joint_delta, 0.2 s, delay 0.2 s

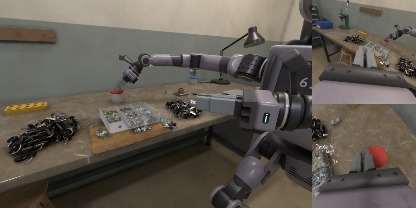R joints 116 91 -115 77 -94 45 4, 482 -682 84, 68 -21 -70, -29 -96 1, 12. L joints 66 20 -68 113 -158 36 46, 464 -110 193, 52 -85 -8, -85 -53 0, 11. Torso joints 198. Camera 713 107 303, -48 -80 -35, -86 51 3

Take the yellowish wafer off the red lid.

R493499497501500491504498 L500500500500500500500489
